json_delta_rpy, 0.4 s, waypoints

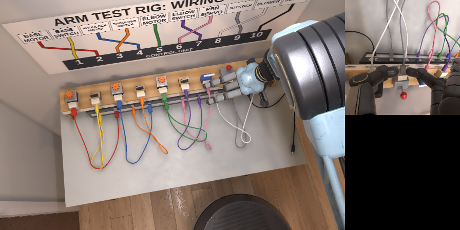R 689 -7 169, 17 23 -96, 0 97 23, 15, tips 0 -21 157, 30 122 159, 0 18 160, -30 118 162. Base. Camera 362 338 1157, 28 -8 -96, -27 -96 0

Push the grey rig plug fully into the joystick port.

{"arm": {"position": {"x": -0.6, "y": 16.7, "z": -6.1}, "rotation": {"roll": -0.9, "pitch": -1.6, "yaw": 0.9}, "thumb": {"thumb_x": 0.0, "thumb_y": -0.5, "thumb_z": 0.1}, "index": {"index_x": 0.0, "index_y": 2.0, "index_z": -1.7}, "middle": {"middle_x": 0.0, "middle_y": 0.2, "middle_z": -0.1}, "ring": {"ring_x": 0.0, "ring_y": 5.9, "ring_z": -5.9}}, "base": {"forward": 0.1, "left": 0.0, "turn_left": 0.1}}
